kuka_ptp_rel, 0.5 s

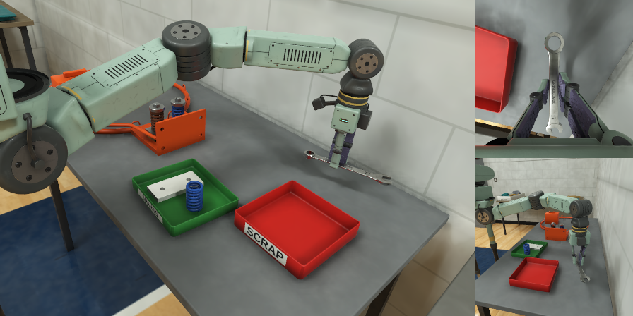R joints -12 106 99 61 72 90 -157, 840 -203 85, 0 0 -100, 95 32 0, 17. Torso joints 609. Base. Camera 150 -565 536, 59 60 -54, 74 -66 7

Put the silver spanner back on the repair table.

PTP_REL {A1 2.77, A2 -4.78, A3 2.84, A4 -2.01, A5 2.60, A6 -4.25, A7 -0.66}
GRIP(0.0)
